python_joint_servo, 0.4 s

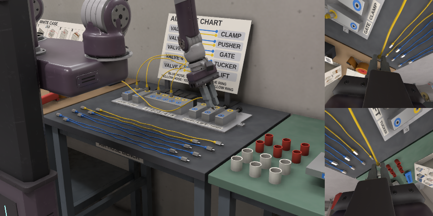R joints 3 39 35 94 -75 21 2, 435 -287 135, 9 -35 -93, 92 -33 21, 13. L joints -7 50 19 98 -54 26 -12, 440 225 132, 0 36 -93, -94 -31 -12, 13. Torso joints 904. Base. Camera -730 -1020 621, 73 59 -34, 63 -78 -2
right.servo_j([0.056, 0.680, 0.615, 1.633, -1.311, 0.369, 0.028])
right.gripper.move(0.013)
left.servo_j([-0.115, 0.869, 0.325, 1.709, -0.948, 0.454, -0.208])
left.gripper.move(0.013)
torso.move(0.904)
base.move(0.000, 0.000, 0.000)

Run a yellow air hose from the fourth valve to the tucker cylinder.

right.servo_j([0.218, 0.598, 0.573, 1.715, -1.257, 0.129, -0.011])
right.gripper.move(0.000)
left.servo_j([-0.099, 0.784, 0.279, 1.811, -0.680, 0.259, -0.262])
left.gripper.move(0.000)
